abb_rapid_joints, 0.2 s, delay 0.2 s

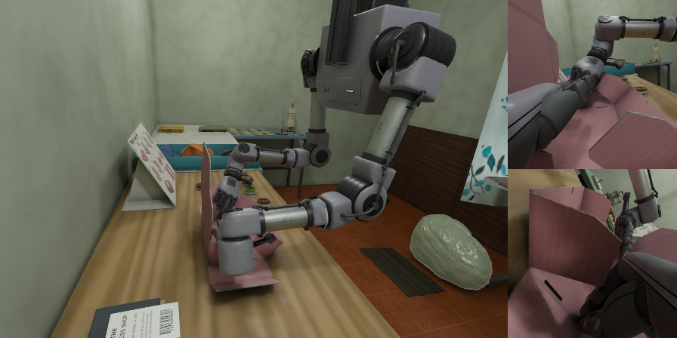R joints -10 -3 108 46 -72 -98, 406 -116 804, 46 15 -88, 7 98 20, 1, tips 15 37 125, 21 52 126, 5 54 126, -12 43 55, -28 40 51. L joints 12 3 77 69 -102 -62, 372 84 812, -45 -46 -76, -26 89 -38, 29, tips 55 -104 74, 30 -143 97, 5 -153 102, -20 -145 97, -44 -122 85. Torso joints 678. Base. Camera 564 726 1256, -29 -91 -31, -96 28 6
T_ROB_R: MoveAbsJ [-10.4,-3.1,108.0,45.5,-71.9,-98.4], vmax, fine, tool0;
T_ROB_R: g_MoveTo 0.7;
T_ROB_R: Set_thumb [14.6,37.0,124.7];
T_ROB_R: Set_index [20.8,51.9,125.7];
T_ROB_R: Set_middle [5.0,53.7,126.0];
T_ROB_R: Set_ring [-11.8,43.2,55.3];
T_ROB_R: Set_little [-27.7,39.8,51.4];
T_ROB_L: MoveAbsJ [11.6,2.5,76.8,69.4,-101.6,-62.3], vmax, fine, tool0;
T_ROB_L: g_MoveTo 28.9;
T_ROB_L: Set_thumb [55.2,-104.1,74.1];
T_ROB_L: Set_index [30.3,-143.2,97.1];
T_ROB_L: Set_middle [5.0,-152.8,102.3];
T_ROB_L: Set_ring [-20.1,-144.7,97.4];
T_ROB_L: Set_little [-44.2,-121.8,85.0];
Set_torso [677.5];
Set_base [0.0,0.0,0.0];

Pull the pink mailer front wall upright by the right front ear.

T_ROB_R: MoveAbsJ [-11.2,-3.5,115.1,43.9,-77.4,-92.8], vmax, fine, tool0;
T_ROB_R: g_MoveTo 7.8;
T_ROB_R: Set_thumb [15.4,32.5,123.7];
T_ROB_R: Set_index [21.4,58.2,124.7];
T_ROB_R: Set_middle [5.0,59.9,124.9];
T_ROB_R: Set_ring [-11.6,42.1,55.9];
T_ROB_R: Set_little [-27.6,39.3,52.4];
T_ROB_L: MoveAbsJ [13.6,2.7,71.1,70.7,-102.7,-61.6], vmax, fine, tool0;
T_ROB_L: g_MoveTo 29.0;
T_ROB_L: Set_thumb [55.3,-104.0,74.1];
T_ROB_L: Set_index [30.2,-143.5,96.5];
T_ROB_L: Set_ring [-20.2,-144.4,97.6];
T_ROB_L: Set_little [-44.5,-121.8,84.9];
Set_base [0.0,0.1,0.0];
